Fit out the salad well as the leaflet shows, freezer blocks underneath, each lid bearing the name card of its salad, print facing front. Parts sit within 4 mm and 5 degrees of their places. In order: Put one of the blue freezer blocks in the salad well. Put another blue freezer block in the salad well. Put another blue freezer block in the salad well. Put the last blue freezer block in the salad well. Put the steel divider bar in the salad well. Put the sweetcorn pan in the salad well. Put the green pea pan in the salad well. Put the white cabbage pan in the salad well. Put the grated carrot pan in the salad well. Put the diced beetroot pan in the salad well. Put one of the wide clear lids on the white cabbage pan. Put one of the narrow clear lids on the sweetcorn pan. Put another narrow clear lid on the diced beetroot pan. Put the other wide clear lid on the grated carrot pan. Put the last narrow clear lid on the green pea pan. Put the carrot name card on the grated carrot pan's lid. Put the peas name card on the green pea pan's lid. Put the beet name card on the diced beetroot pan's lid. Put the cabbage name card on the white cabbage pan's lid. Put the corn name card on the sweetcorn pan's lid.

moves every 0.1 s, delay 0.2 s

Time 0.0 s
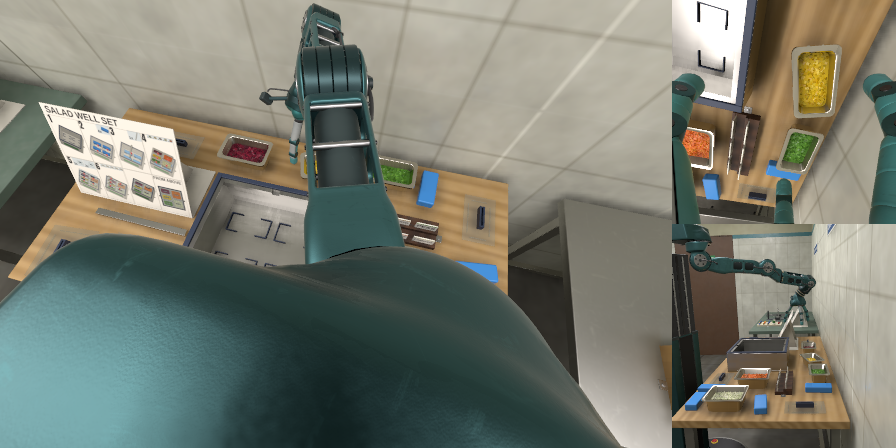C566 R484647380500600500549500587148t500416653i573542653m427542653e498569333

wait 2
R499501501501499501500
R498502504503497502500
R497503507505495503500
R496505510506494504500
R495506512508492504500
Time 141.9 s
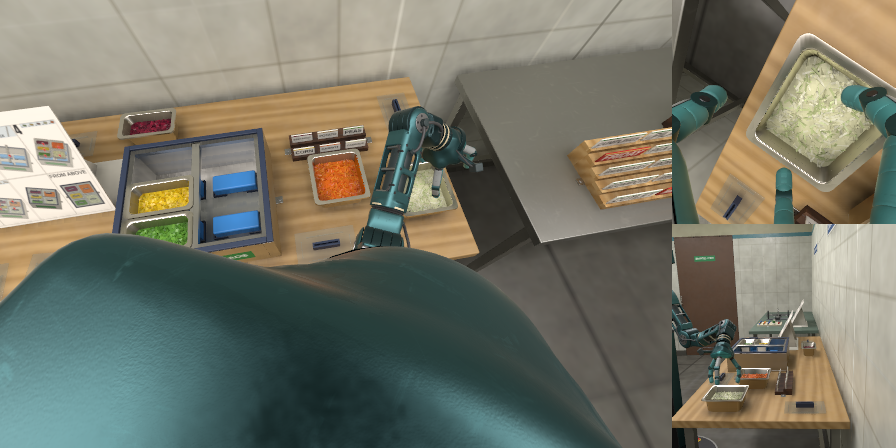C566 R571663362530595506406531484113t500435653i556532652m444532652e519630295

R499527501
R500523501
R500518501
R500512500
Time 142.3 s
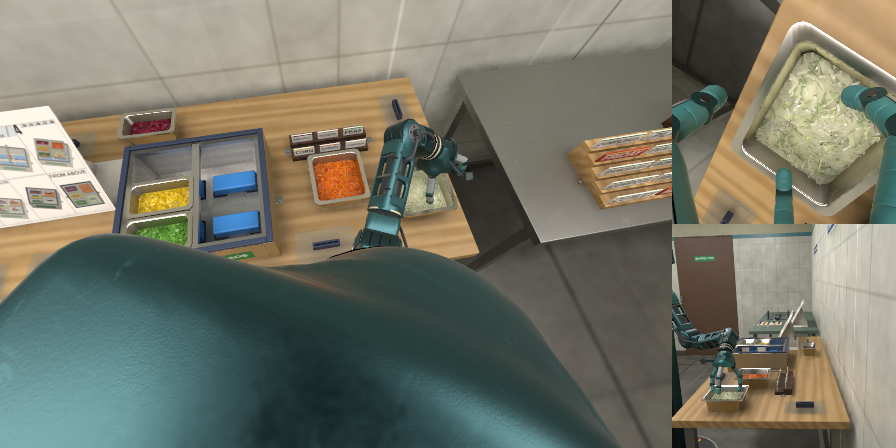C566 R570673363531595505406531484113t500435653i556532652m444532652e518631294

R500506500
hold
hold
hold
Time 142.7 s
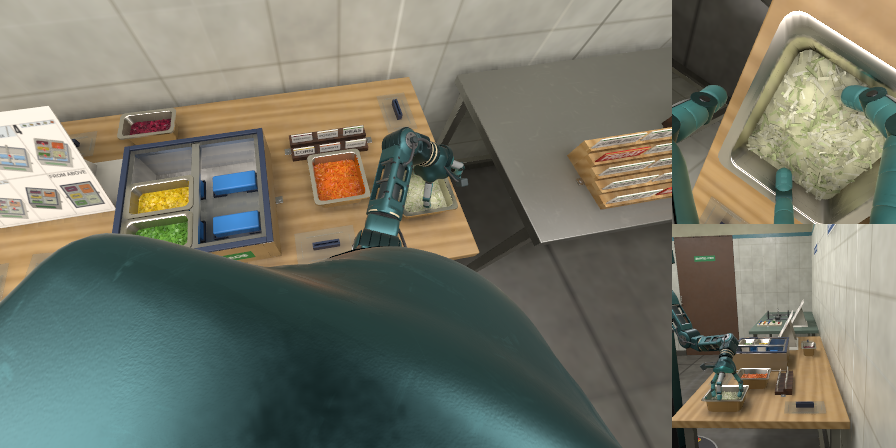C566 R570679363531595505406531485113t500435653i556532652m444532652e518631294

Rt500496500i503502500m496502500
Rt500491500i508505500m492505500
Rt500486500i513507500m487507500
Rt500485500i514508500m486508500
Rt500488500i511507500m486508499
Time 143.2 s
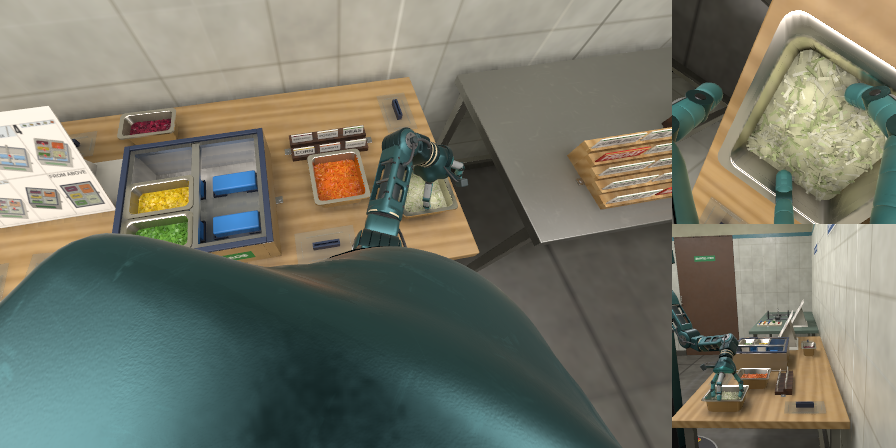C566 R570679363531595505406532484124t500429653i561535652m440535653e518631294

Ri513508498m484509497
Ri515509496m482510494
Rt500501500i517510494m480512492
Ri519511492m478513490
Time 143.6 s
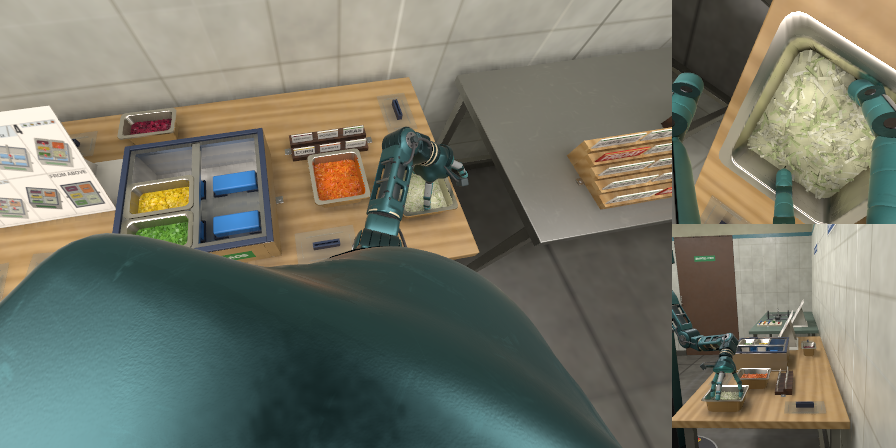C566 R570678364531595505406531485136t500414653i563536657m438536657e518631294

Ri521512490m476514488
Ri523513488m474515486
Ri525514487m472516485
Ri527515486m470517484
Ri528516485m468518483
Ri530517483m466519481
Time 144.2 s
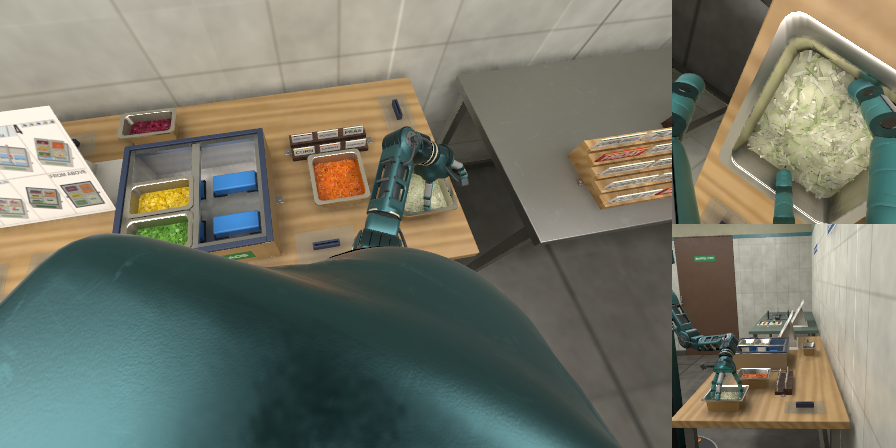C566 R570678363531595505406531485135t500416653i563536657m438536657e518631294

Ri532518482m465520479
Ri534520480m463521477
Ri536521479m462522475
Ri537522477m460523474
Ri539522476m458524473
R500498500i541523474m457525472
R500490500i542524472m456525471
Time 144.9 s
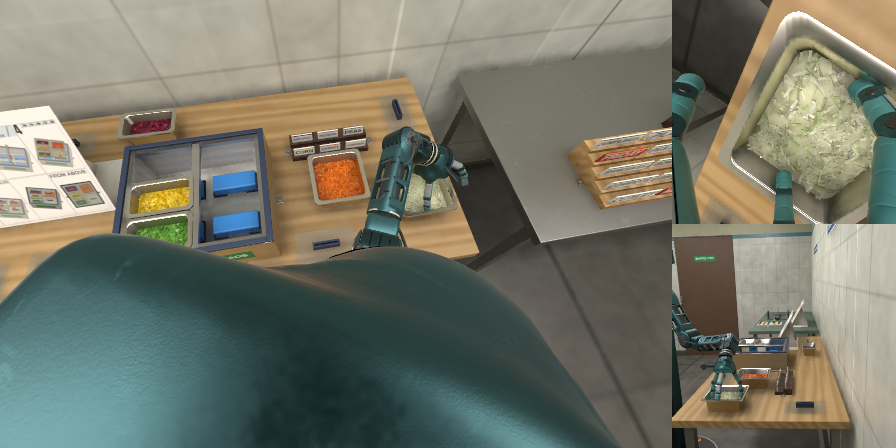C566 R570678363531595505406531485135t500416653i563536656m438536655e518631294

R500479501i544525470m456525470
R500467501i545526469
R496460501500499500500
R491454503500497501500
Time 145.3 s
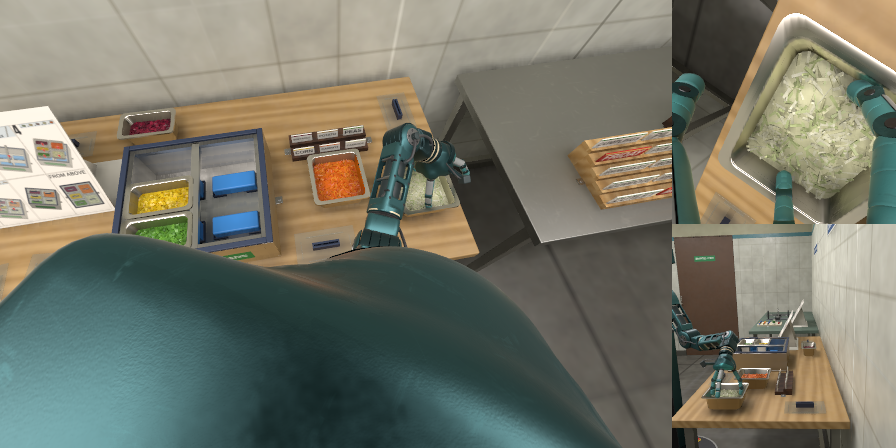C566 R570674363531595505406532484135t500416653i562536656m437536655e518631293

R481455508500494501500
R470460513500490500500
R459468515500487500500
R452475516500486501500
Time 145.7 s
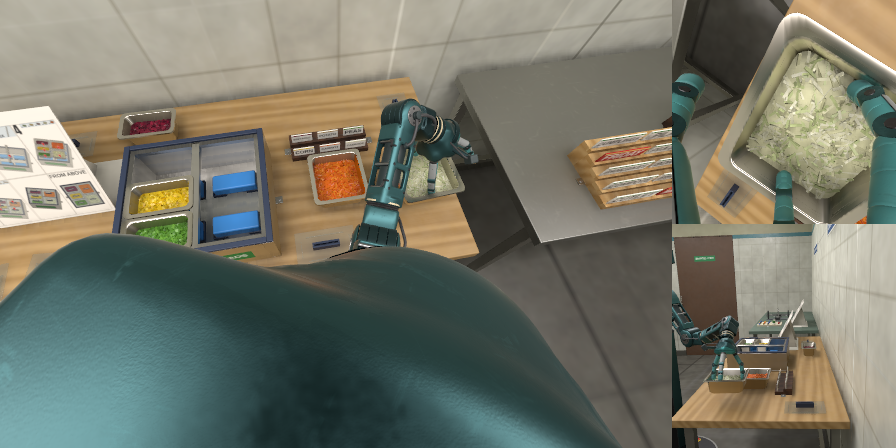C566 R565657365531595507408531479135t500416653i562536656m437536655e517629296

R448482514500485501500
R447486513500484500500
R446490510500483501500
R445492508500483501500
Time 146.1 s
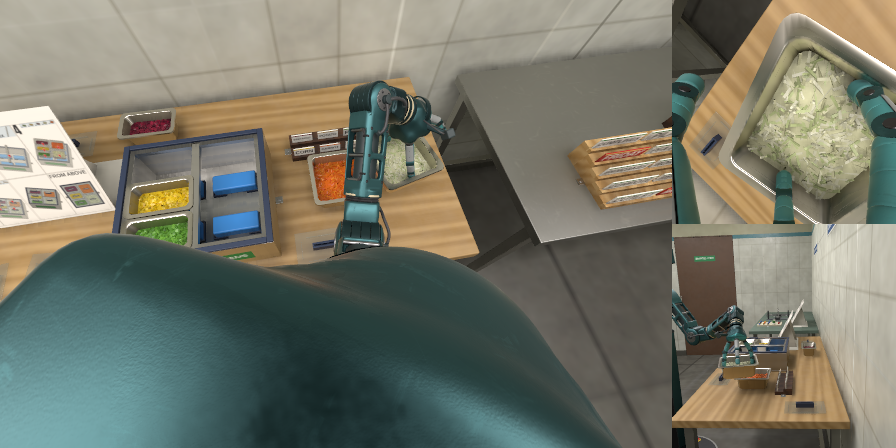C566 R545648372529595513414532460135t500416653i562536657m437536656e510629298

R445493505500484501500
R444493503500484501500
R444493500499483501500
R444494498499483501500
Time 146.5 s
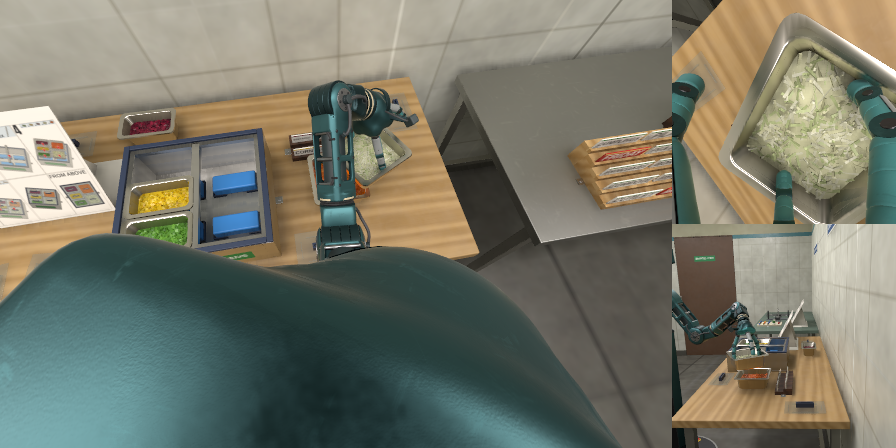C566 R523645375525595520426532441135t500416653i562536657m437536656e502630297

R445494495500483501500
R445494493500484501500
R445493490500483501500
R445493488500483501500
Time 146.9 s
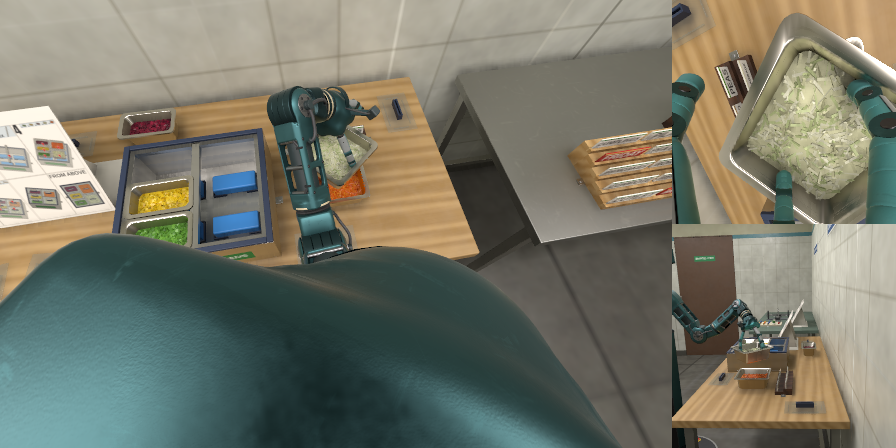C566 R500643375520595525442532425135t500416653i562536657m437536656e494631294

R447493486500483500500
R448494483499483500500
R448494480499483501500
R450494478499484501500
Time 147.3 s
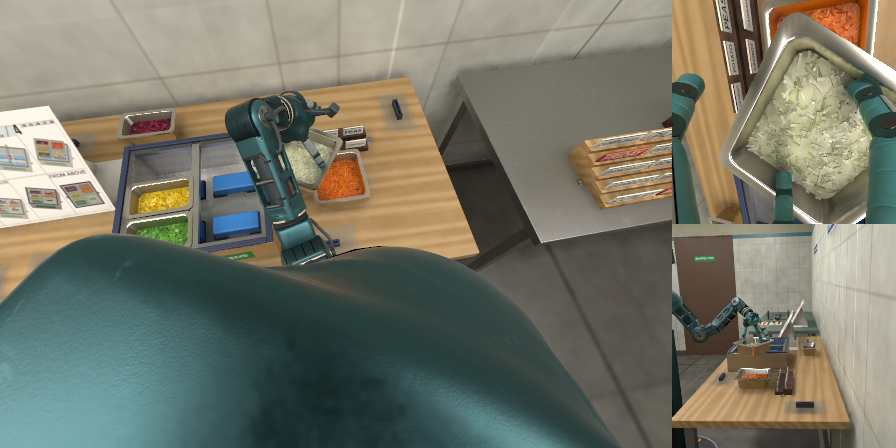C566 R477641370514595529462532414135t500416653i562536657m437536656e487632290

R450493476499483501500
R451493473499483501500
R453493471500483501500
R454494468500483501500
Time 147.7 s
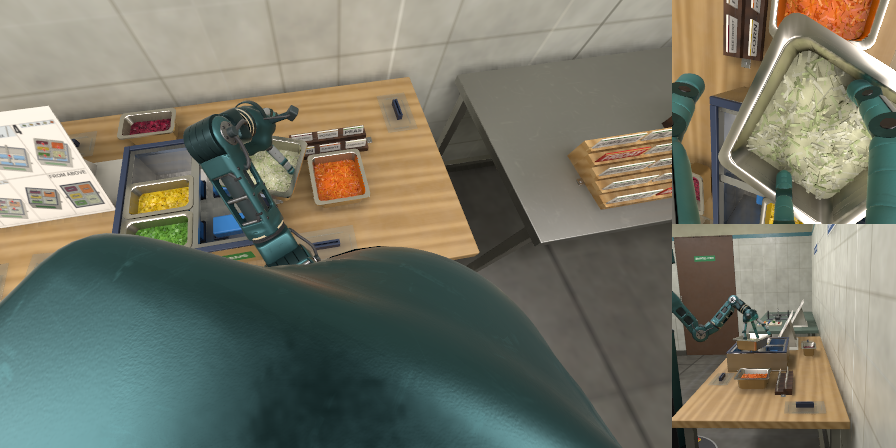C566 R457640361506595531483532407135t500416653i562536657m437536656e480632286

R458496468499484500500
R463500469499485500500
R471506474499488500500
R479512480499491501500
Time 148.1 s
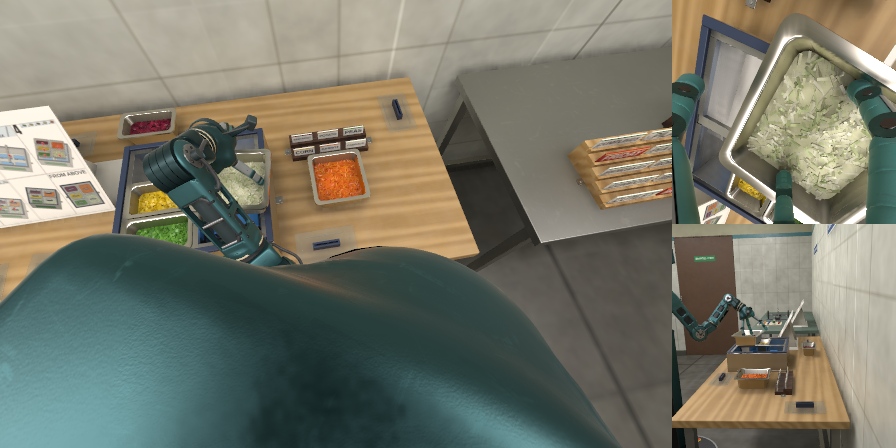C566 R438638349499595532505532405135t500416653i562536657m437536656e475633280

R487514488499494501500
R494514493
R498509497
hold
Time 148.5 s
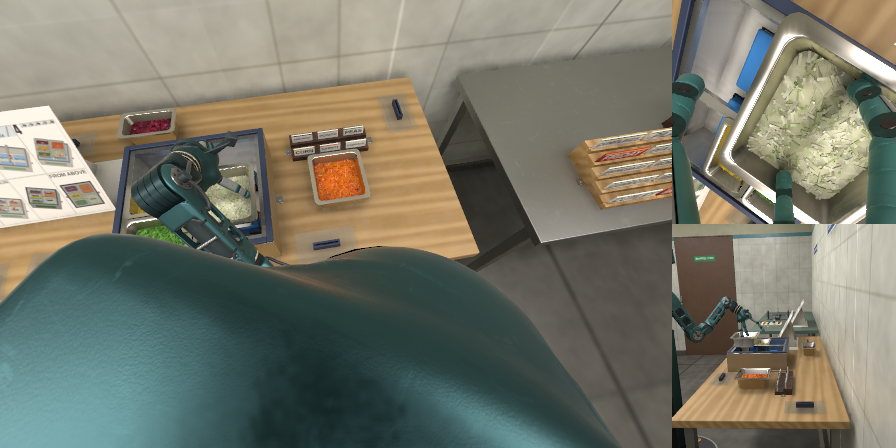C566 R430644342495595531516532407135t500416653i562536657m437536656e475635274

hold
hold
R501505500
R502514501
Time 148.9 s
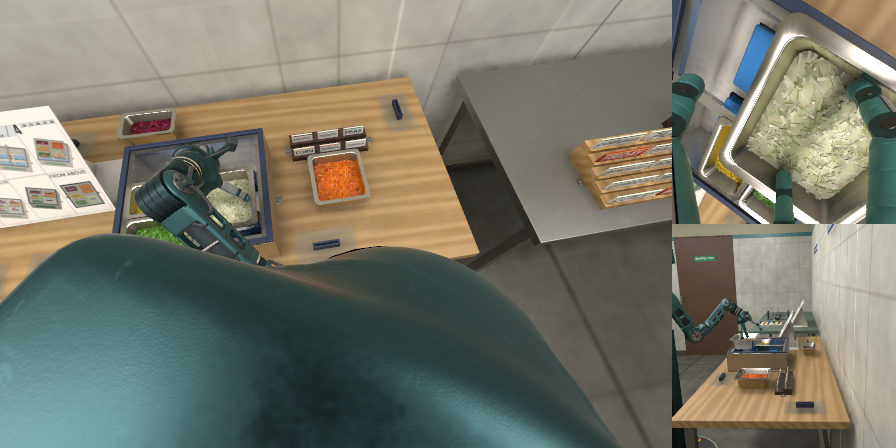C566 R430646341495595531516532407135t500416653i562536657m438536656e476636273

R502524501
R501526500
R501522499
R501515499
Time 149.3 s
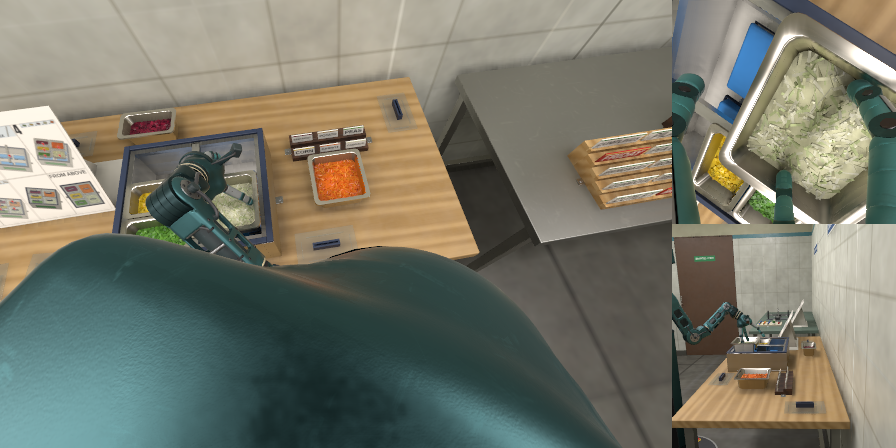C566 R430653342495595531516532406135t500416653i562536657m438536656e479637271

R500506499
hold
R500498499
hold
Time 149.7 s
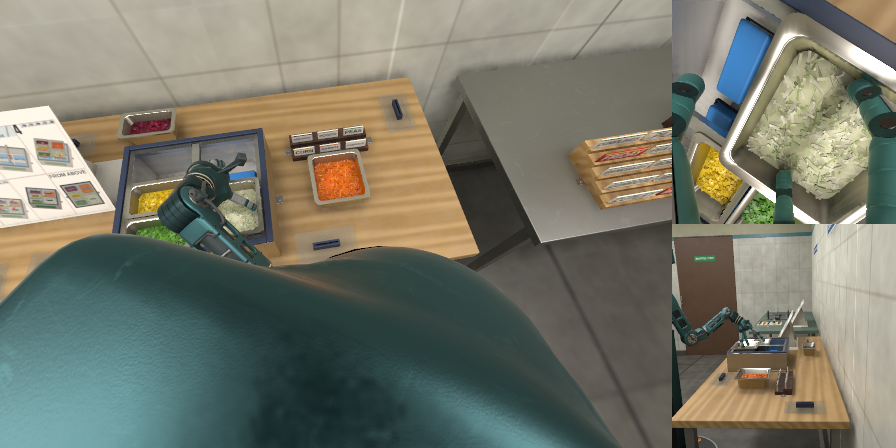C566 R430659342495595531516532407135t500416653i562536657m438536656e481639269

hold
R500502499499500499500
R500505498499501499500
R500507498
R501506499
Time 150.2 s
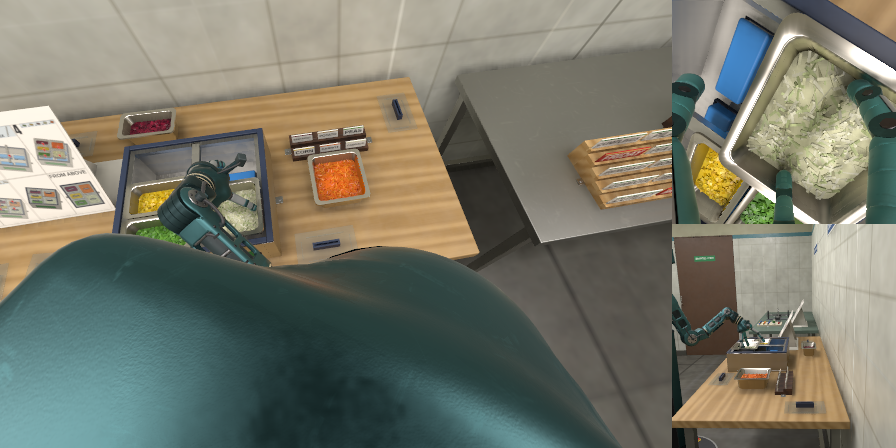C566 R430660342495595531516531406135t500416653i562536657m438536656e481639269

R501505500
R501504500
hold
R502500499
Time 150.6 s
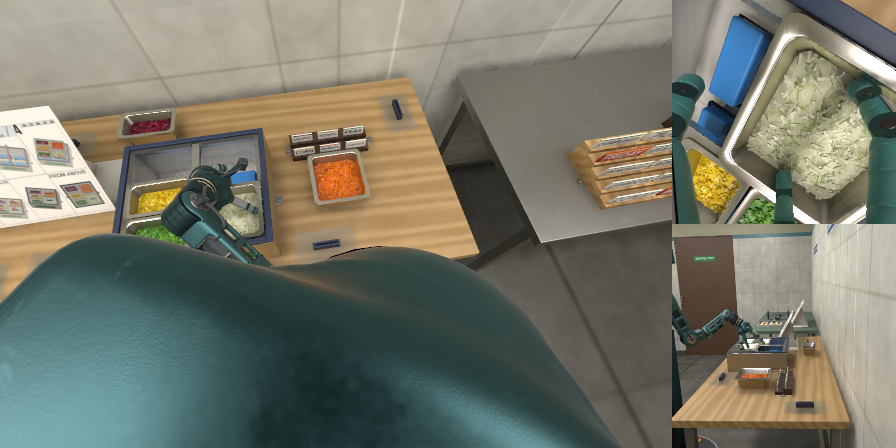C566 R430663342496595531516531406135t500416653i562536657m438536656e482639268

R501500499
R501502499
R500502499
R499501500
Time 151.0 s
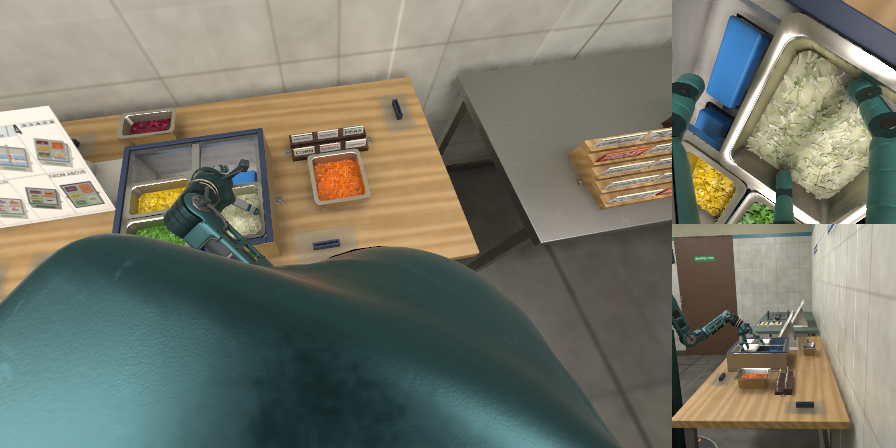C566 R430665342496595531515531406135t500416653i562536657m438536656e483640268

hold
hold
R500500499500500499500
hold
hold
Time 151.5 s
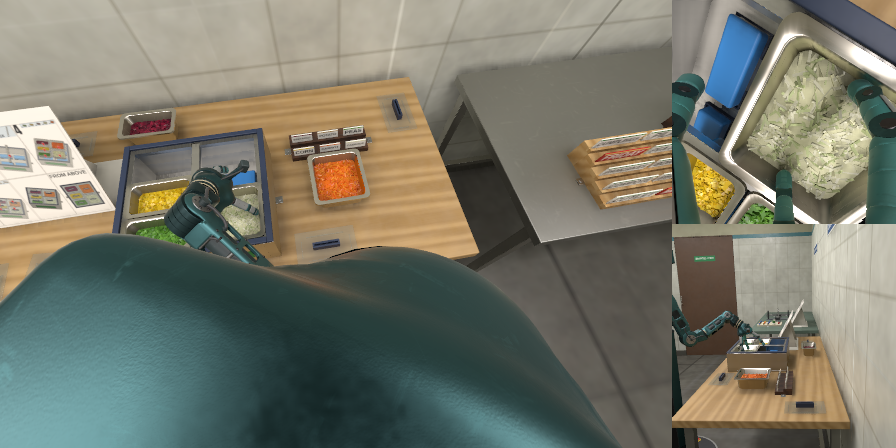C566 R430665342496595531516531406135t500416653i563536657m438536656e482640268

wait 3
R500501499
hold
hold
Rt500508500i516509491m487508493
Rt500514500i504502495m499500497
Rt500514499i501500495m503498497
Rt500511499i497498497m505497498
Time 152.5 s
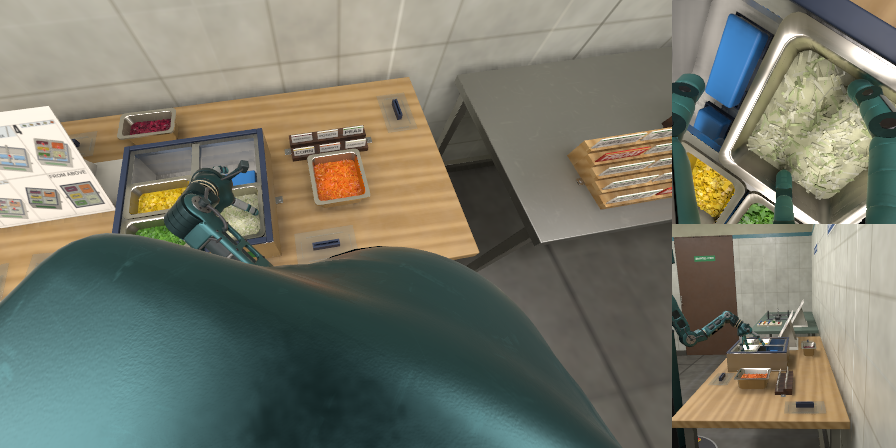C566 R430665341495595531516531406134t500418653i563536657m438536655e482640268

Rt500507500i493496499m502499499
Rt500500501i496498500m503498500
Rt500499500i496498500
Rt500501500
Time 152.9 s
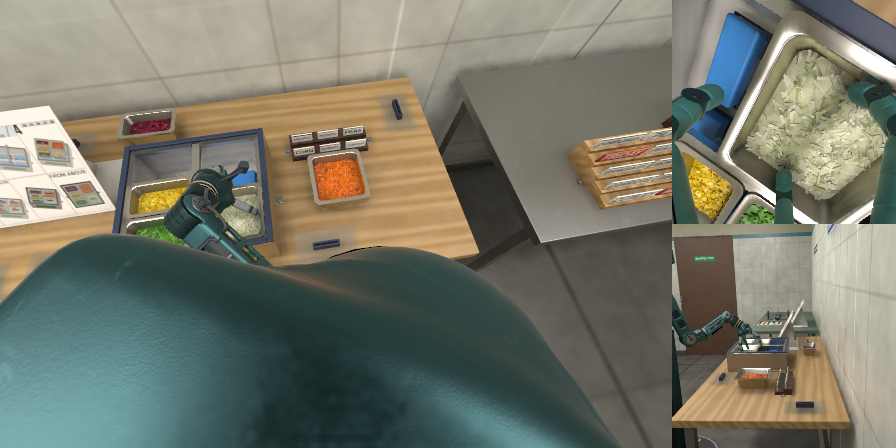C566 R430665341496595531516531406118t500434652i560535652m442533652e482640268

Rt500499500i499499500
Rt500505501i492495501m508495501
R500494500t500501500i499500500m500500499
R500484500t500505500i495497500m505497500
R502472503500501500500t500499499i503502499m496502499
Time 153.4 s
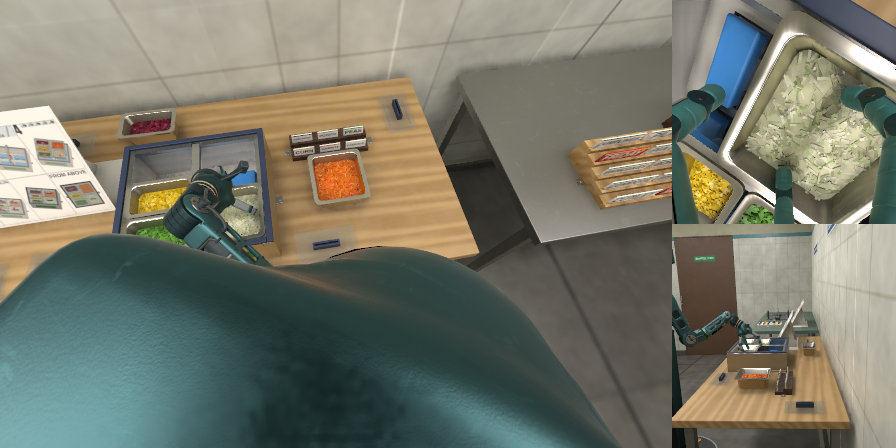C566 R430665341496595531516531406109t500435653i554531653m447531653e482640268

R506462507500504500500m497502500
R514463514500509500500
R522472521500515500500i502501500
R528485525499518500500
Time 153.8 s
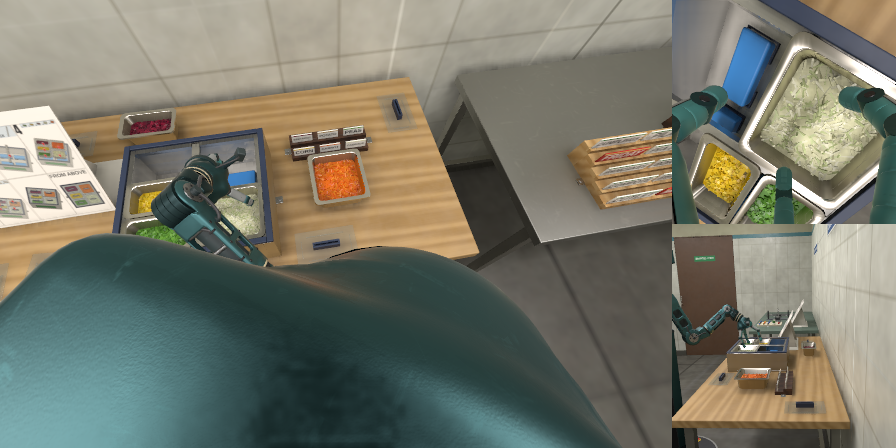C566 R432653343497595531512531406111t500435652i555532652m445532652e479638271

R531493526500519500500
R532499524500519500500
R533503522500519500500
R533505521500519500500
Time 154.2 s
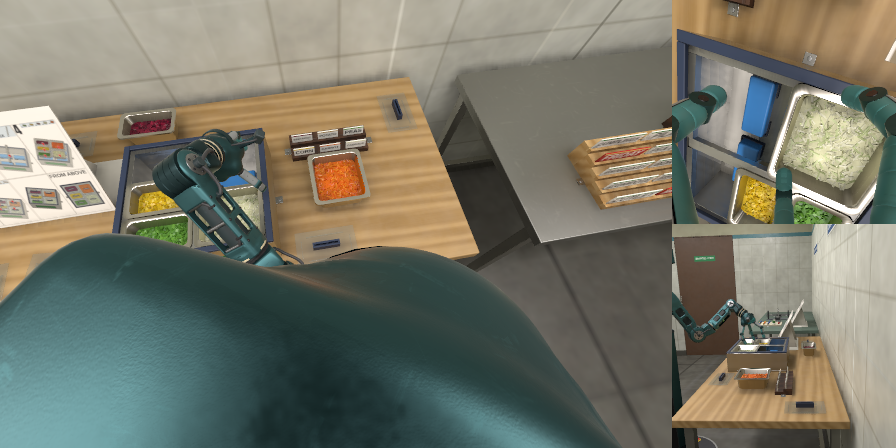C566 R443647353504595531489531406113t500435652i556532652m444532652e477634278

R534507520500519500500
R534508518501519499500
R534508517501519499500
R534508515500519500500
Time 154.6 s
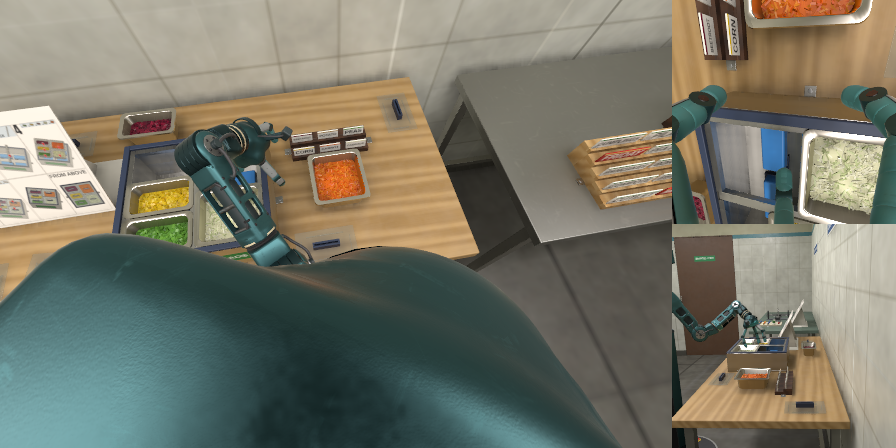C566 R457650361512595528464530412113t500435652i556532652m444532652e478633283

R535508513500519500500
R535508512500519500500
R535508511501519500500
R535507510501518500500
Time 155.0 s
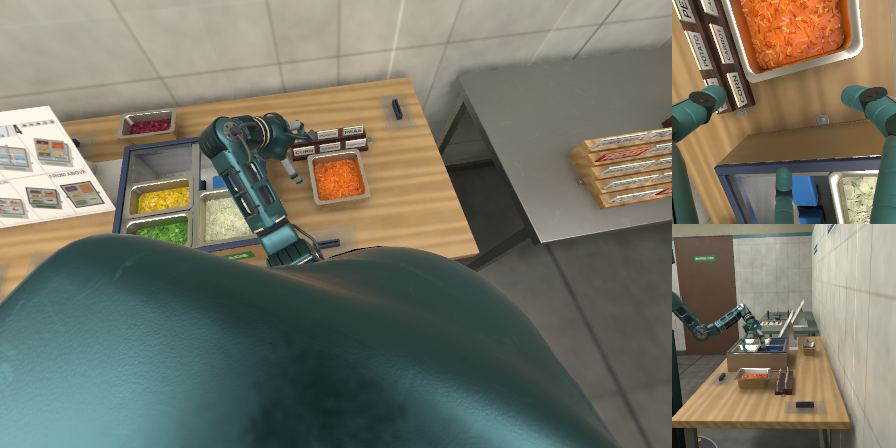C566 R472653367519595524441531425113t500435652i556532652m444532652e481631288

R535508507500518499500
R535508506500519499500
R534508505500519500500
R534508504500519500500
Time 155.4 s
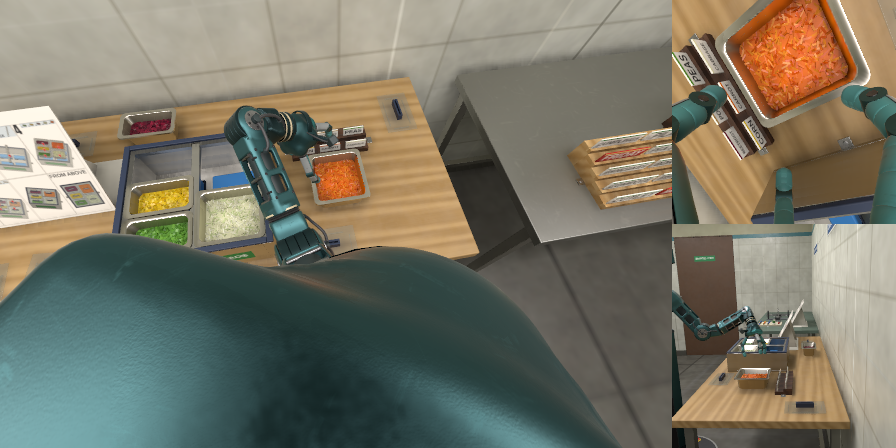C566 R486657371525595518424531443113t500435652i556532652m444532652e484629293

R533508503500519500500
R532507502500518500500
R530507500500517500500
R523506500500513499500
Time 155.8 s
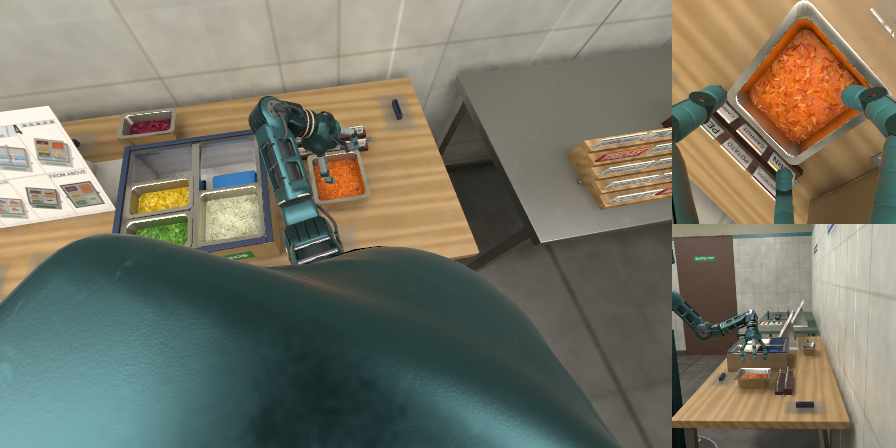C566 R500660372528595511411531466113t500435652i556532652m444532652e488627298

R516504500500509499500
R509502500500506500500
R504501499
hold
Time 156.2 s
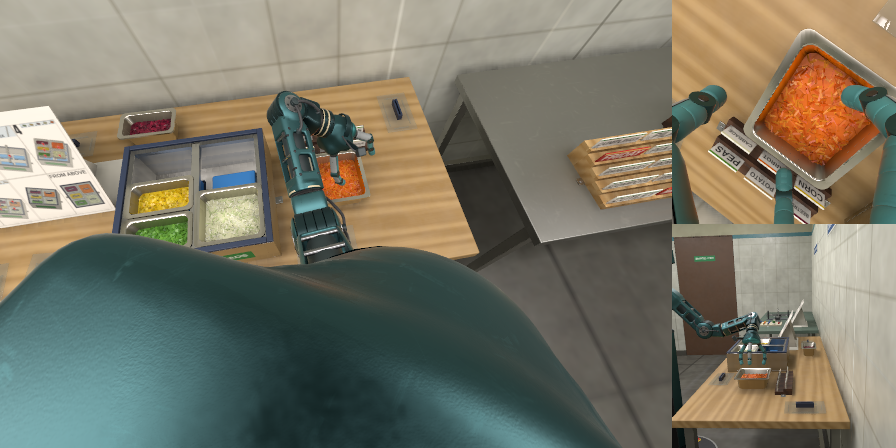C566 R509662372530595506407531481113t500435652i556532652m444532652e491625302

hold
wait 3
R500499501
hold
R500500501
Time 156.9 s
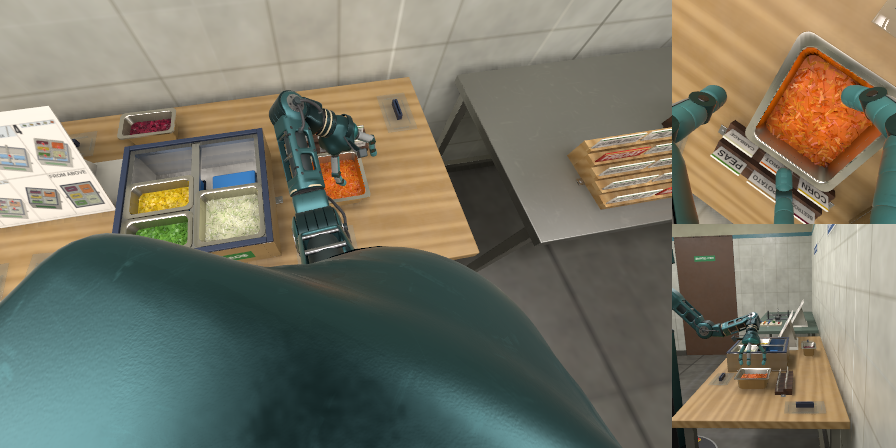C566 R509662372530595506406531483113t500435652i556532652m444532652e492624302

hold
hold
R500510500
R499522501
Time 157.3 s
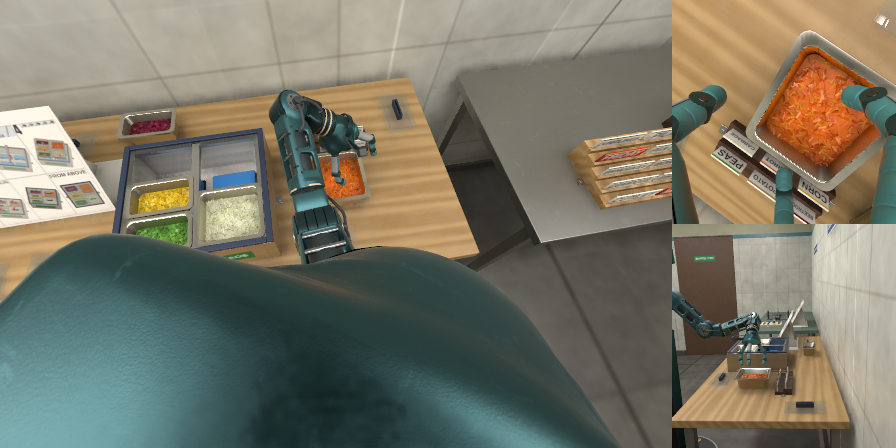C566 R509662372530595506406531483113t500435652i556532652m444532652e492624303

R499532500500501500500
R499534501
R500529500
R500520500
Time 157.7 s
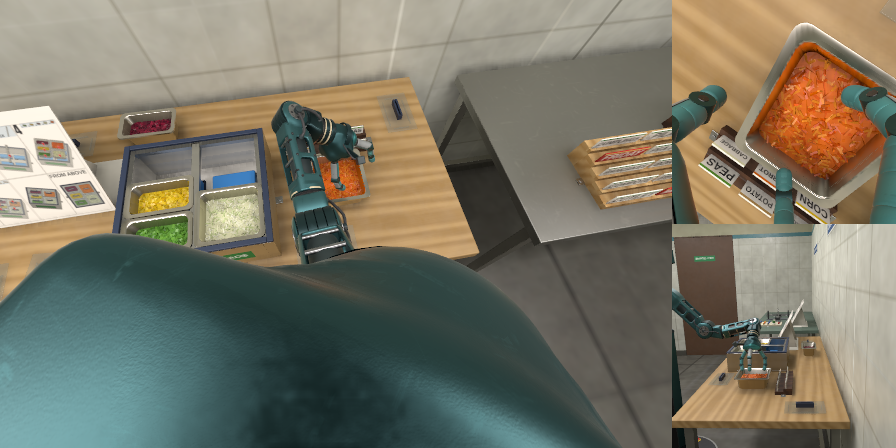C566 R509672372530595505406531483113t500435652i556532652m444532652e492624303

R500510500
hold
hold
hold
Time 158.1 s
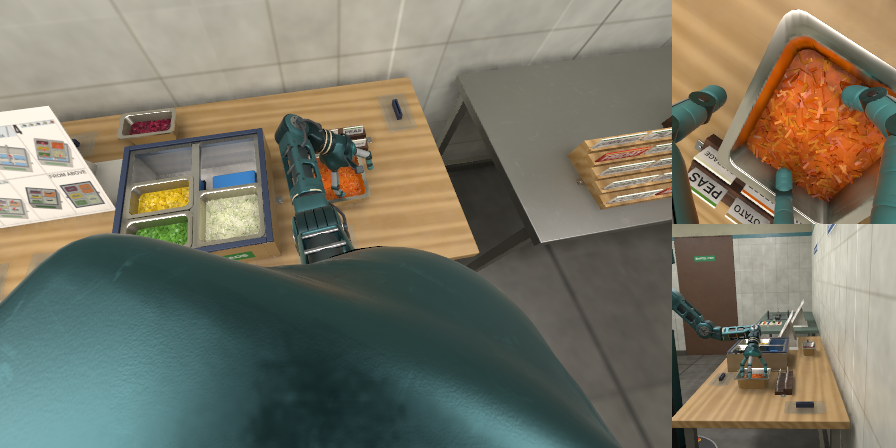C566 R509679373530595506406531483113t500435652i556532652m444532652e491624303

Rt500495500i504502500m496502500
Rt500490500i509505500m491505500
Rt500487500i513508500m487508500
Rt500485500i513508500m486508500
R500500500i511506499m486508498
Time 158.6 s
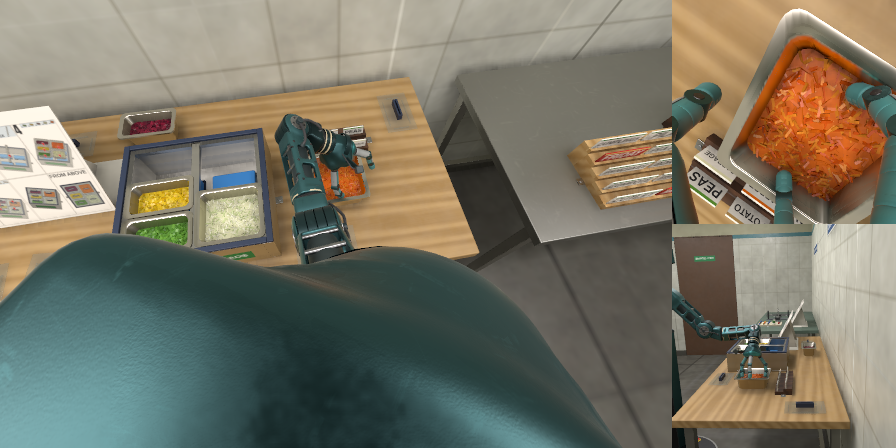C566 R509679372530595506406531483126t500428652i562536652m439535653e491624303

Ri513508497m484509496
Rt500498500i515509496m482510494
Rt500501500i517510494m480512492
Rt500501500i519511493m478513491
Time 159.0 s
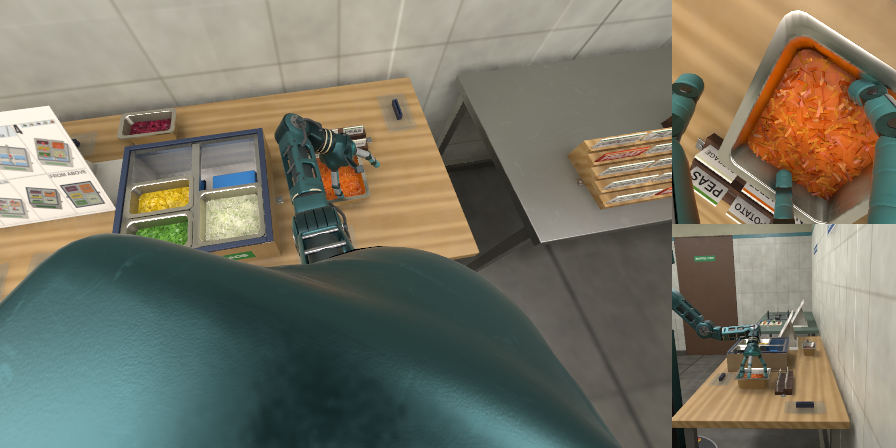C566 R509678373530595506406531484136t500415652i563536656m438536656e492624303

Ri521512491m476514489
Ri523513489m474515487
Ri524514488m472516486
Ri526515486m470517484
Ri528516484m468519482
Ri530517483m466520481
R501498500i532518482m464521479
R501490501i534519481m463521477
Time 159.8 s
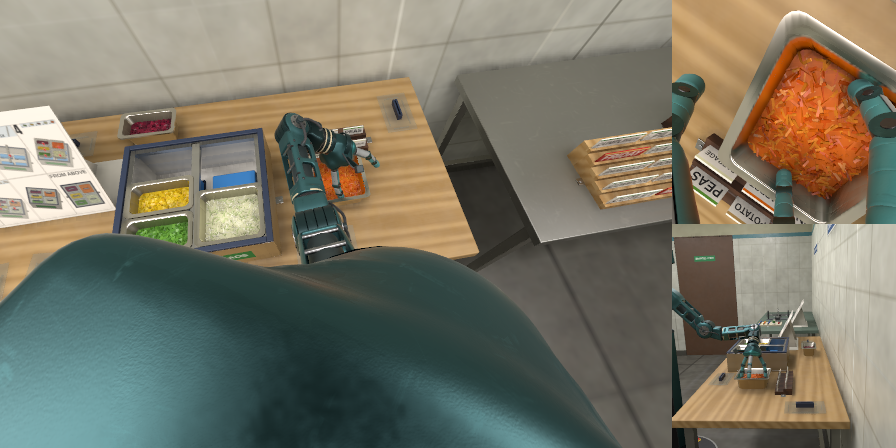C566 R509678373530595505406530484135t500416652i563536657m438536657e492624303

R499478502500499499500i536521479m462522475
R496466503500497499500i538522477m461523473
R491460505500493500500i540523475m459524472
R484457509500489501500i542524473m458524471
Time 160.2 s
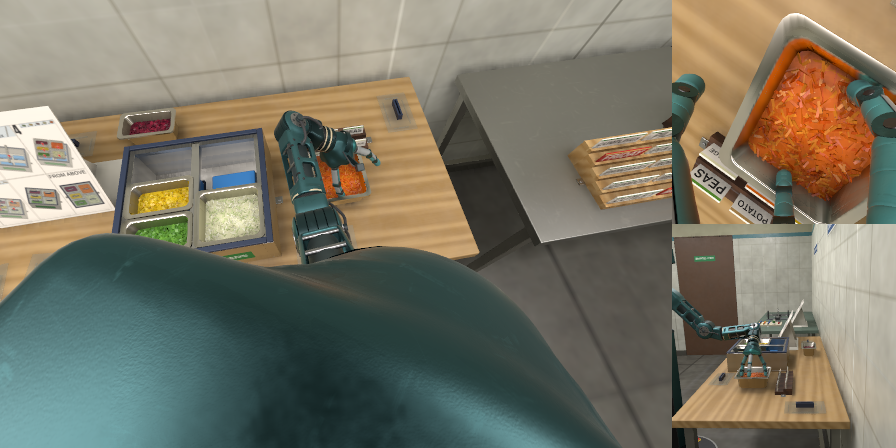C566 R509675372531595505406531483135t500416652i562536657m437536657e491624302

R477458514501484501500i543525471
R472463516500482500500i544526470m458524471
R469470515500481500500i545526469m458525470
R467473515500480500500m457525470
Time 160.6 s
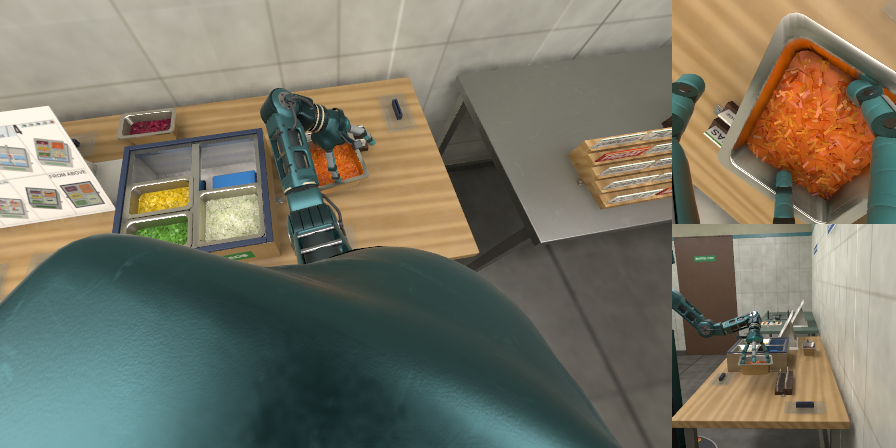C566 R503659376529595510410531469135t500416652i562536657m437536657e489623303

R467477512500480501500
R466478512500480501500m455526469
R465480510501481501500
R464482509501481501500
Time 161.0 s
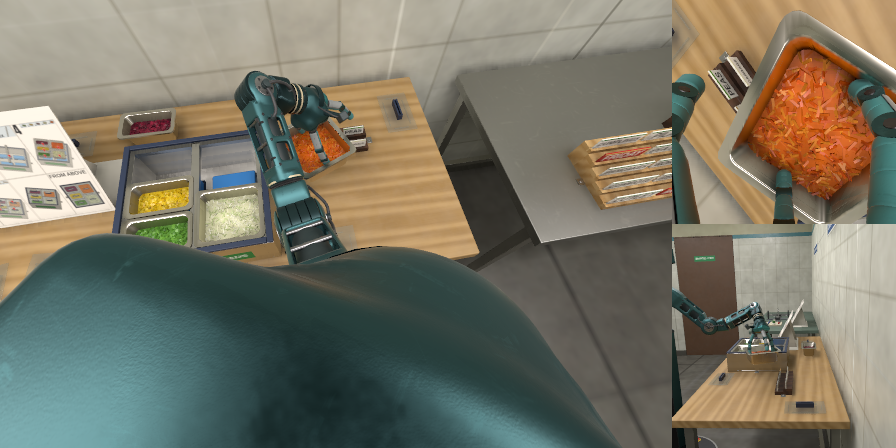C566 R490648383526595518422532446135t500416652i563536656m438536656e484620304

R462483507500480501500
R461483506500480501500
R461484503500481501500
R460485501500481501500
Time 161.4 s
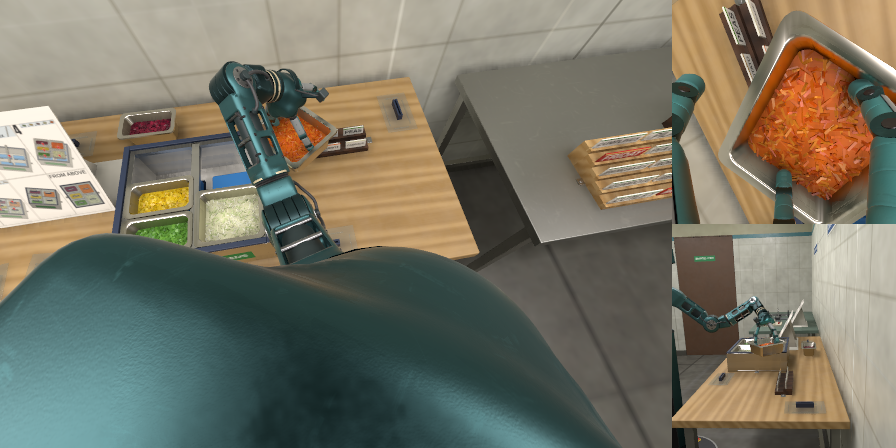C566 R475642387520595524440532426135t500416652i563536657m438536656e479618304

R459486500500480500500
R459487499500480500500
R459489496500480501500
R458491494499480501500
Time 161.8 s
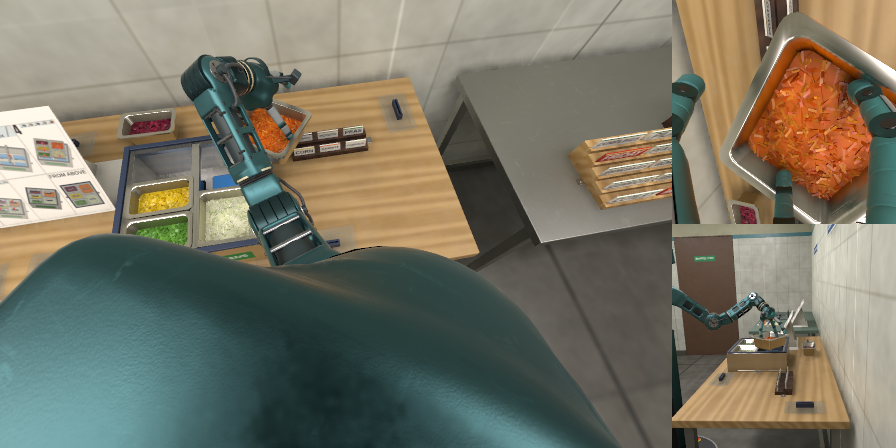C566 R458636388513595529463532413135t500416652i562536657m437536657e474616304

R458494492499480501500
R458497491500481501500
R460503489500482501500
R464509489500483500500
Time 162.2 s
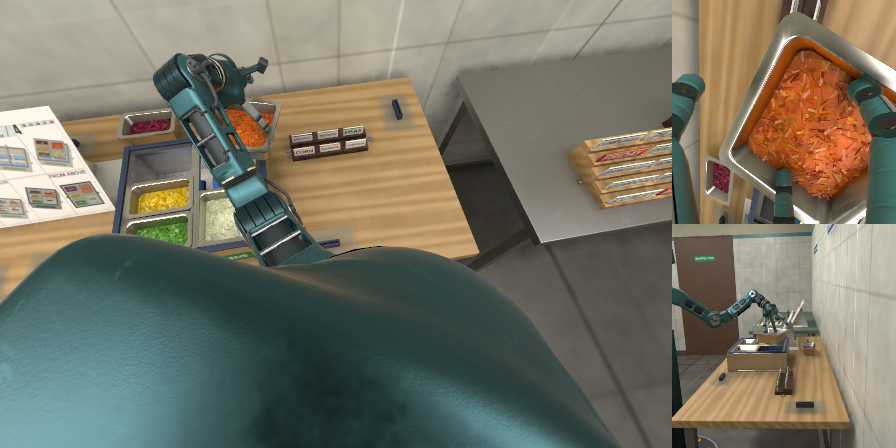C566 R441633387504595531489531406135t500416652i562536657m437536657e469614303

R471516489499485500500
R480521492499490501500
R489521495499494501500
R496517497
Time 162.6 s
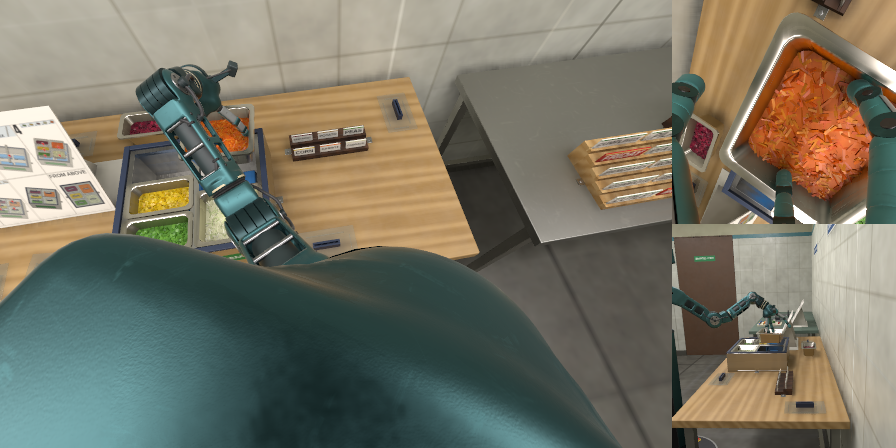C566 R426638383497595531512531406135t500416652i562536657m437536657e466615300

R499509498
R500503499
R501499499500500500500
hold
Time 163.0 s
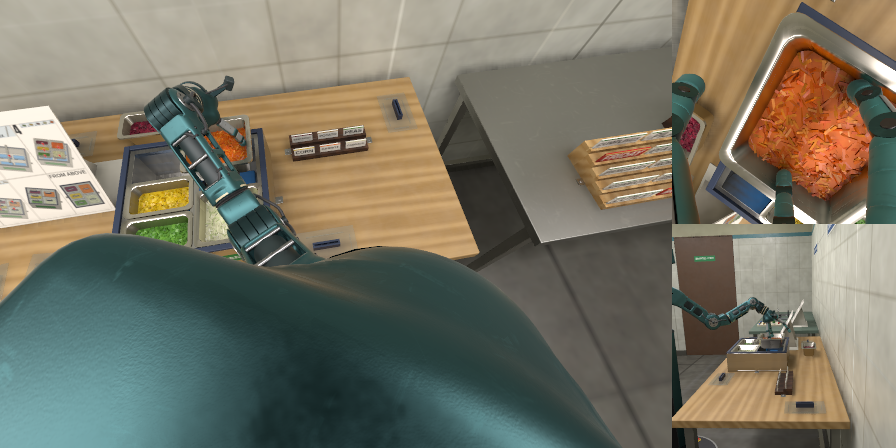C566 R422645381495595531517531406135t500416652i562536657m437536657e467617298

hold
hold
hold
R502505499
